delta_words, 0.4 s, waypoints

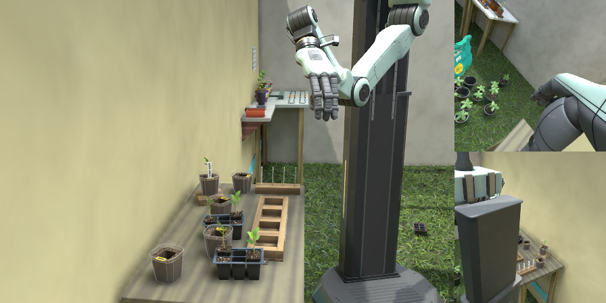R 248 215 1154, 0 100 0, 14 0 -99, 115, tips 19 -13 148, 27 125 149, 5 126 150, -16 126 145. Base. Camera 633, -1 27 96, 100 3 0

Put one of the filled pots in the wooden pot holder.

R left 1 B615489386
